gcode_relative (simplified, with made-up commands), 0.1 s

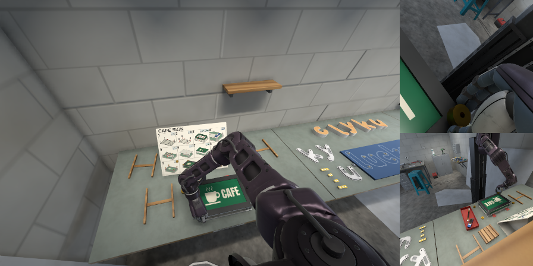R 327 -151 896, 0 1 -100, -100 -2 0, 26, tips 12 20 104, 20 58 106, 5 58 105, -8 34 54, -18 33 48. Base. Head -28 42. Camera 126 -41 1605, 66 -35 -67, -47 -89 0

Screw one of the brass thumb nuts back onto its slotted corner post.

G91 G1 X0.7 Y0.5 Z-0.1 A0.0 B-0.4 C10.5 S6.0
M100 (index) 0.0 -0.9 0.1
